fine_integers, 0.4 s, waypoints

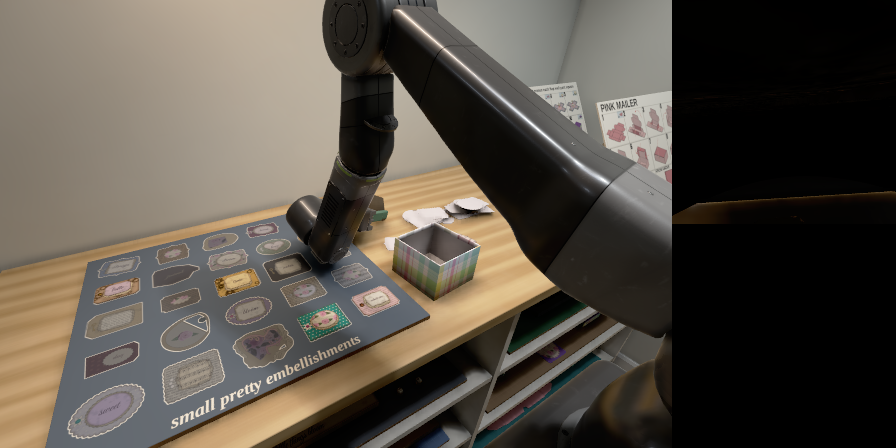R 674 -101 34, 32 -90 -29, 94 33 0, 54. Base. Camera 84 320 403, 77 -41 -49, -48 -88 -1
67416,-10127,3408,11289,15946,-8404,5352,0,0,0

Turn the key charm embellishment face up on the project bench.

67441,-10158,3429,11320,15996,-8372,6668,6,37,1
